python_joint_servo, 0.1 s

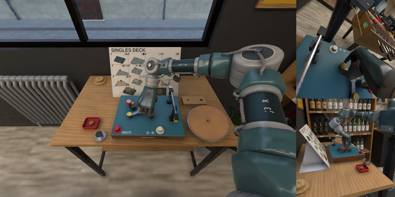R joints 103 40 -117 89 -43 82 71, 465 -127 881, -1 -1 -100, -83 57 0, 11, tips 16 28 124, 16 64 125, 6 44 64, -10 43 57, -22 41 52. Torso joints 619. Base. Camera 132 -25 1342, 68 -18 -71, -26 -97 0
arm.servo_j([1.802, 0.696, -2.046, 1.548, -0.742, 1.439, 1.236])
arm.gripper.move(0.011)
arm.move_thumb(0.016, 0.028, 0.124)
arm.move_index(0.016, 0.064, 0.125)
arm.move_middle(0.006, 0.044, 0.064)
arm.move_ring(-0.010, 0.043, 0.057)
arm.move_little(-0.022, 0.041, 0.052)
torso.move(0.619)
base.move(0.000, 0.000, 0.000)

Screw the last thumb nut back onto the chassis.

arm.servo_j([1.802, 0.697, -2.046, 1.548, -0.743, 1.440, 1.232])
arm.gripper.move(0.000)
arm.move_thumb(0.016, 0.034, 0.123)
arm.move_index(0.016, 0.059, 0.124)
arm.move_ring(-0.010, 0.042, 0.058)
arm.move_little(-0.021, 0.041, 0.053)
